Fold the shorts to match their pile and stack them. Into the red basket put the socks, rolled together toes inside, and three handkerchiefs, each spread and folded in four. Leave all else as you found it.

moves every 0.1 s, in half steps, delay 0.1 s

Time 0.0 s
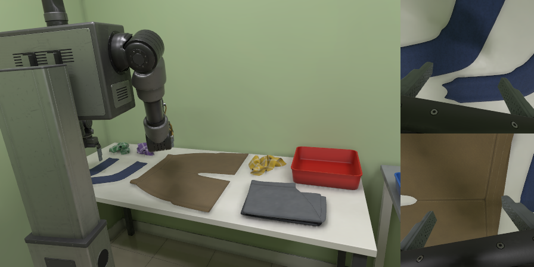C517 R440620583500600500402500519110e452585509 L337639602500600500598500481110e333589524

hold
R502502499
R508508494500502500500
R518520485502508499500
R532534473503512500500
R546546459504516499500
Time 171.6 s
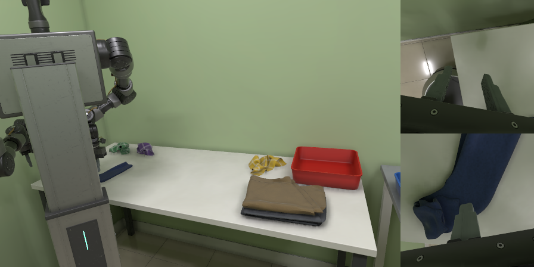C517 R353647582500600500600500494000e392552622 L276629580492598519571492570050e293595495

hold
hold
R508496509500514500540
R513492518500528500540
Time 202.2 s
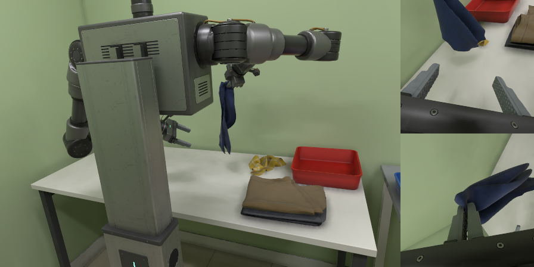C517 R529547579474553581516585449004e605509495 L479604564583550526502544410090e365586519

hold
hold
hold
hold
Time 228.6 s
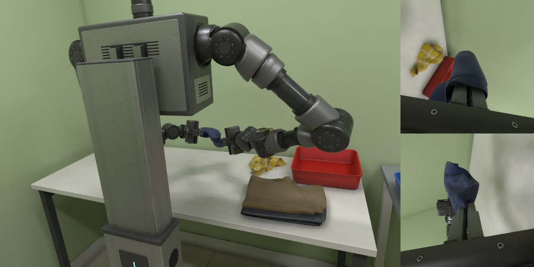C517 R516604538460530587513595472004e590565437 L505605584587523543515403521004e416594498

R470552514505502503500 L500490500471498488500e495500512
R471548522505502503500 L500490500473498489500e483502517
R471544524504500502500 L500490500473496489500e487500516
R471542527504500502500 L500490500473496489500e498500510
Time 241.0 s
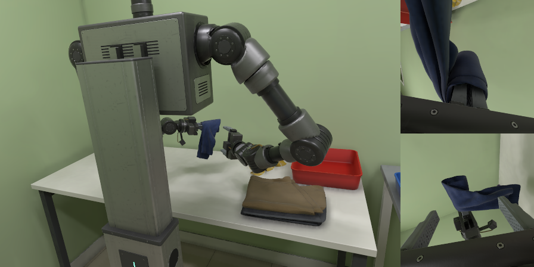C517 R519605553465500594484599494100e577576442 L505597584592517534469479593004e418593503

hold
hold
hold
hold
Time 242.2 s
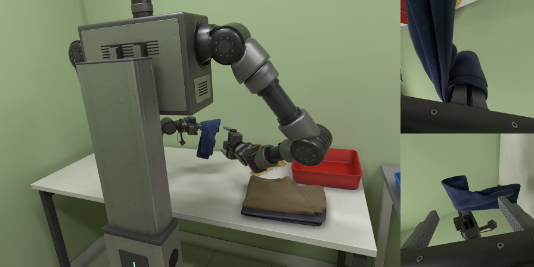C517 R519605553465500594484599494100e577576442 L505597584592517534469479593004e418593503

hold
hold
hold
hold
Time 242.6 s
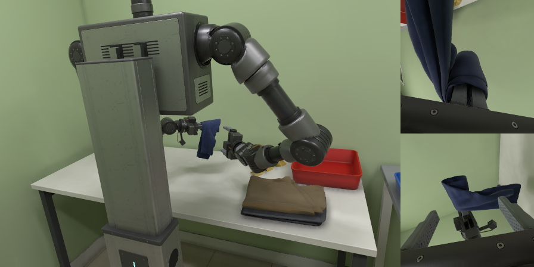C517 R519605553465500594484599494100e577576442 L505597584592517534469479593004e418593503

hold
hold
hold
hold
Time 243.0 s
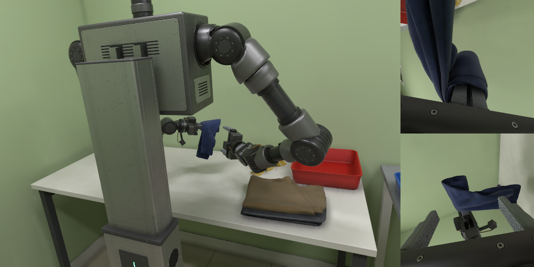C517 R519605553465500594484599494100e577576442 L505597584592517534469479593004e418593503

hold
hold
hold
hold
hold
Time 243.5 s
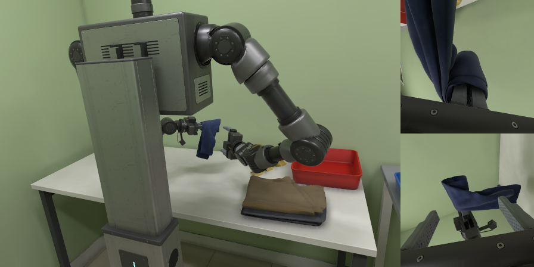C517 R519605553465500594484599494100e577576442 L505597584592517534469479593004e418593503

hold
R496508501493488511470 L496490493504506499500
R493516504488478520500 L494480487507512499500
R493520504485470526500 L491474484510516499500
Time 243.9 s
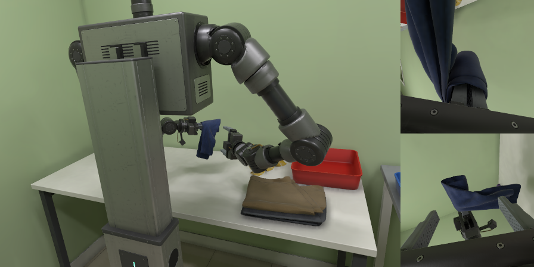C517 R518606553461501592480598491100e579575444 L505596583593516533471477593004e417594504

R491520505482470525500 L493474482512518498500
R491518505482468525500 L491474484512518498500e485502526
R490518503483468527500 L491474484512518498500e500500521
R491520502485468526500 L491474484512518498500e508498519
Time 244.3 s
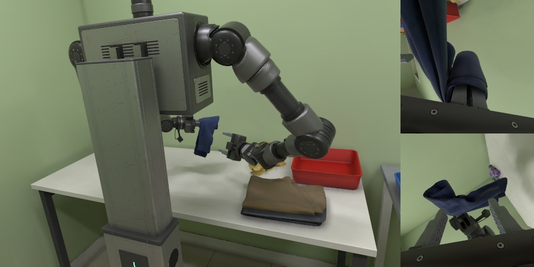C517 R516610554442502582466591474070e583573450 L503591580596514523482470594004e414594509

R491518502485470526500 L493474482512518498500e513496518
R493518504482470525500 L493474482512518498500e515496521
R491516502482470525500 L493476482512518498500e515496521
R490512503477472522500 L493484485510516497500e501498523
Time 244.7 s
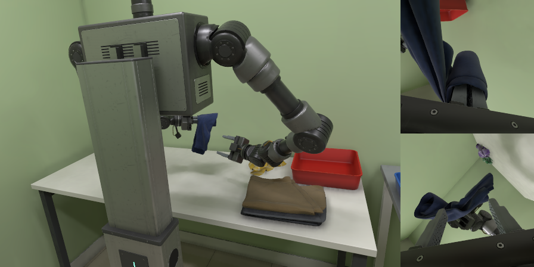C517 R515613554427498568458580457070e583572459 L502586576599511513492463593004e417593512

R487508506471476519500 L494490487507514496500e484498521
R487506506468478514500 L494496487506512498500e471500522
R485504504468478514500 L493496488509512498500e471500522
R485504504468476514500 L493496488509512498500e471500522
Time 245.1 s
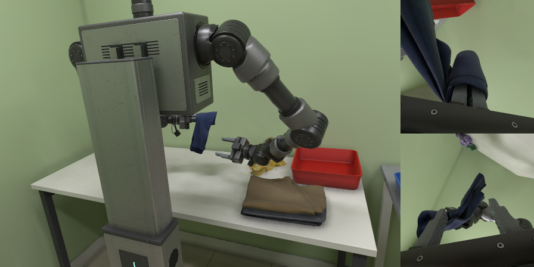C517 R512615555417500556457564436070e583570467 L501584573599509504500458591004e413593516

R487502506467476517500 L494496487507512496500e471500522
R488502507466478515500 L495496488507512496500e470498523
R487504506466478515500 L494496490509512498500e472498523
R485502504468478514500 L493496488509512498500e474496525
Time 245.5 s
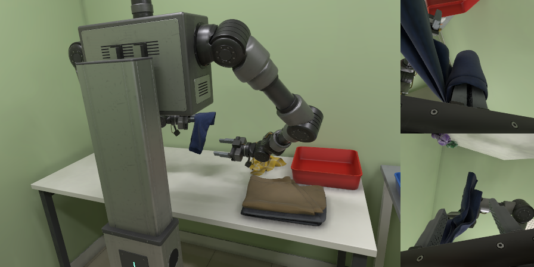C517 R510616556409501542462542418070e582569477 L500583571600507497506453588004e407593521

R485502504469478516500 L494496487507512496500e474496522
R488500505469478516500 L494496487507512496500e475496523
R487500506466478515500 L494496487509512498500e475494523
R487502506466478515500 L493496488507512499500e477494525
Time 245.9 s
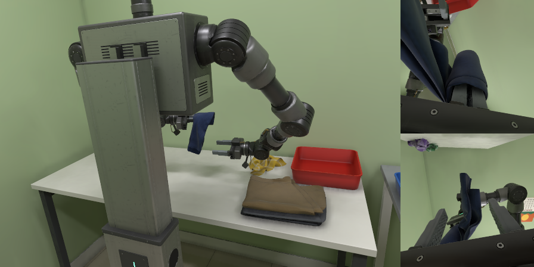C517 R507616557404499528472519406070e578567488 L498582569599506489512448584004e402592525

R488500505470478514500 L494496490507512499500e478492524
R493500504481486508500 L496498493504508499500e484496516
R497498503493494504500
L500500497
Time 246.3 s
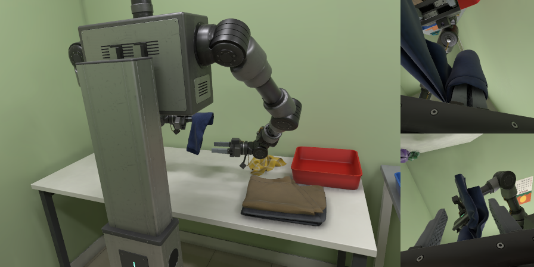C517 R505616558402495517483501402070e574566496 L497582567598506484517444581004e399591528

hold
hold
hold
L498500501
